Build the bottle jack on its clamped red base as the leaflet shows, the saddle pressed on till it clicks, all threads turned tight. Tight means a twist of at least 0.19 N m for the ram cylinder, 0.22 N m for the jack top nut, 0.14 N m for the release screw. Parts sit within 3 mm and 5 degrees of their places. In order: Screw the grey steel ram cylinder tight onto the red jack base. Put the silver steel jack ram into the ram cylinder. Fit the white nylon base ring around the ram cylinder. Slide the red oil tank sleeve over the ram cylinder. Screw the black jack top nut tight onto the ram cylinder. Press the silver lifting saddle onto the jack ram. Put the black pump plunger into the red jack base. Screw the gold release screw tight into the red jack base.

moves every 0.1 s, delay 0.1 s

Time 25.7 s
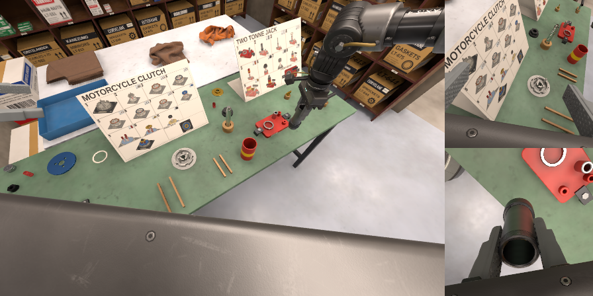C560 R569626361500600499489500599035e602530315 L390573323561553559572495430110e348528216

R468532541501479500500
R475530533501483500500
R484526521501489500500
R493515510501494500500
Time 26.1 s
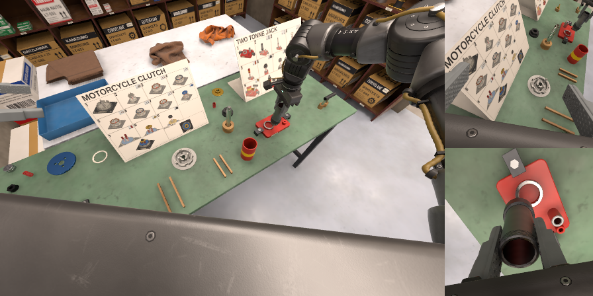C560 R558639374500600500466500594035e583542322 L390573322561553559572495430110e349528215

R499504503
hold
hold
hold
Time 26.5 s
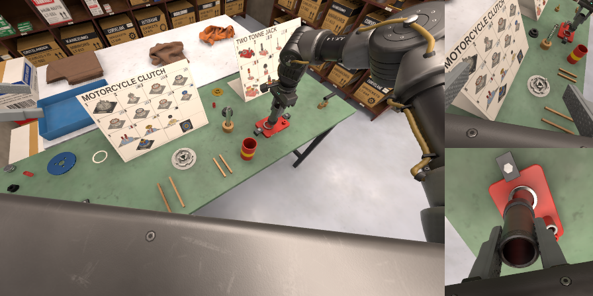C560 R558641375500600500464500593035e581543323 L390573323561553559572495430110e348528216

R496505503
R494511505499500499500
R495512504
R498508502
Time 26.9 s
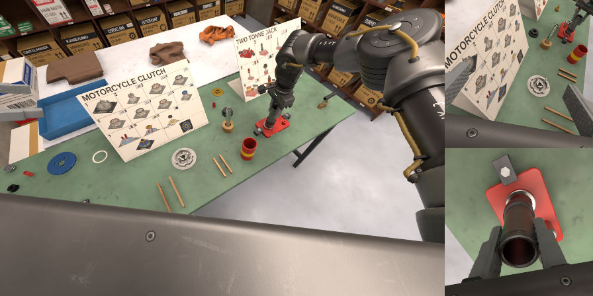C560 R556644376500600499464501593035e576547324 L390573323561553559572495430110e349528215

R500506500
R500505499501504500500
R500502499501523500500
R500501500500544501500
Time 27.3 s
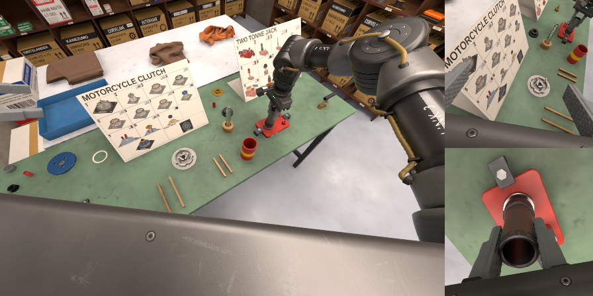C560 R556647377501600500476500597035e576549324 L390573323561553559572495430110e349528216

R500501500499556501500
R500501500500558501500
R500501500500559501500
R500501500500560501500
